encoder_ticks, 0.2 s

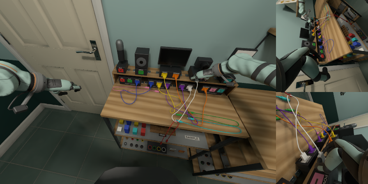R joints 74 75 -76 75 146 -54 -79, 602 -350 944, 41 -7 -91, 15 99 -1, 8, tips 15 24 91, 15 53 91, 5 38 53. L joints 66 106 -61 131 105 -39 -21, 437 291 1027, 40 17 -90, -37 93 0, 15, tips 14 -20 90, 14 -59 92, 5 -37 62. Torso joints 242. Base. Head 0 41. Camera 141 0 1365, 66 0 -75, 0 -100 0
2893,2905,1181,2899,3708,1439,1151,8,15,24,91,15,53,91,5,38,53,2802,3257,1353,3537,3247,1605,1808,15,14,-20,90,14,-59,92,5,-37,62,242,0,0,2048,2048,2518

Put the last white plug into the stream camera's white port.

2892,2897,1183,2884,3714,1428,1146,0,17,50,75,20,29,73,5,37,53,2802,3255,1353,3535,3247,1604,1808,15,14,-20,90,14,-59,92,5,-37,62,242,0,0,2048,2048,2518
